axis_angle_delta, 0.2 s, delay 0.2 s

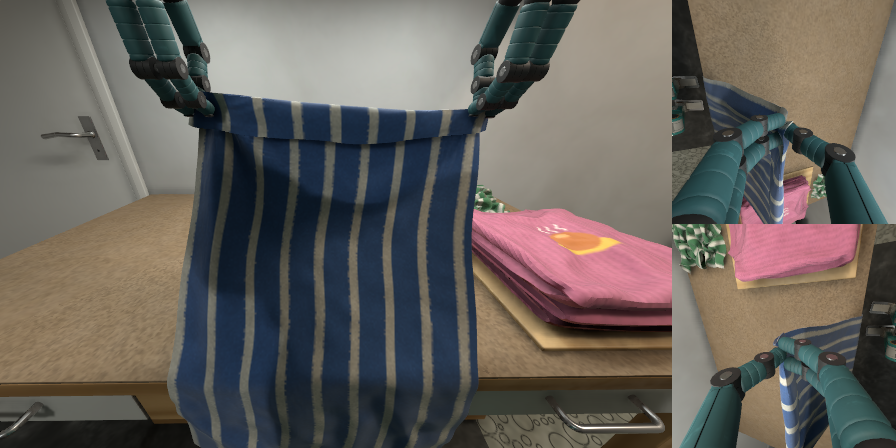R 497 -173 1094, 35 -1 -94, -94 0 -35, 0, tips 0 -6 144, 12 2 147, -12 7 144. L 495 162 1096, 34 0 -94, 94 -1 34, 0, tips 0 7 145, 12 -7 146, -12 -6 146. Base. Head 0 26. Camera 200 0 1079, 90 0 -43, 0 -100 0

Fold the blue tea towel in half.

right position: 4.6 0.0 -0.8; rotation: 0.00 -1.00 0.01 4.9; thumb: 0.0 1.1 -0.6; index: 0.0 -1.4 -0.7; middle: 0.0 -0.3 -0.1
left position: 4.5 0.0 -0.7; rotation: -0.01 -1.00 0.01 5.4; thumb: 0.0 -1.5 -0.8; index: 0.0 1.0 -0.4; middle: 0.0 1.2 -0.5
base: 0.0 0.0 0.0
